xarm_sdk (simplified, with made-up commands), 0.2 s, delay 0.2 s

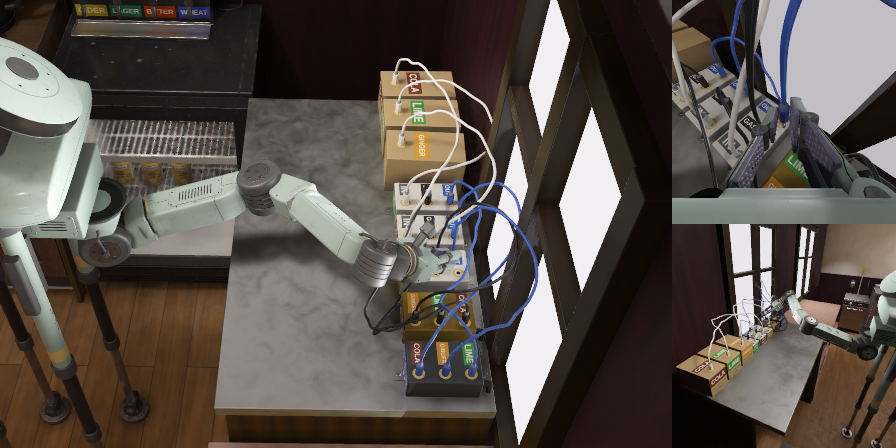R 955 -90 153, 66 53 -54, 63 -77 2, 15. Base. Camera 693 -1164 1433, 2 67 -74, 100 0 3
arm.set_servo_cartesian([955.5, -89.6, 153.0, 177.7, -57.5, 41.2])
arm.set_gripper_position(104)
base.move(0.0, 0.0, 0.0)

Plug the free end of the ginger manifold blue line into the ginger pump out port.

arm.set_servo_cartesian([982.5, -65.2, 125.7, 178.9, -57.4, 41.9])
arm.set_gripper_position(0)
base.move(0.1, 0.0, 0.0)
